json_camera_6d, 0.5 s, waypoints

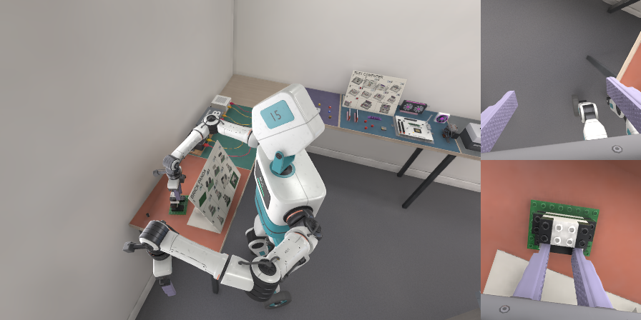R -333 190 1357, -4 69 72, 0 -72 69, 31. L -235 376 846, -4 69 73, -21 -71 67, 128. Base. Camera 2029, 4 -69 -73
{"right": {"position": [-0.333, 0.190, 1.357], "rotation": [-0.999, -0.022, -0.030, -0.004, -0.725, 0.689], "gripper": 0.031}, "left": {"position": [-0.235, 0.376, 0.846], "rotation": [-0.976, 0.131, -0.174, -0.214, -0.715, 0.666], "gripper": 0.128}, "base": [0.000, 0.000, 0.000]}

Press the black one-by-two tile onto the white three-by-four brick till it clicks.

{"right": {"position": [-0.335, 0.189, 1.356], "rotation": [-0.999, -0.023, -0.030, -0.004, -0.724, 0.689], "gripper": 0.047}, "left": {"position": [-0.235, 0.376, 0.846], "rotation": [-0.976, 0.131, -0.173, -0.214, -0.714, 0.666], "gripper": 0.128}, "base": [0.000, 0.000, 0.000]}
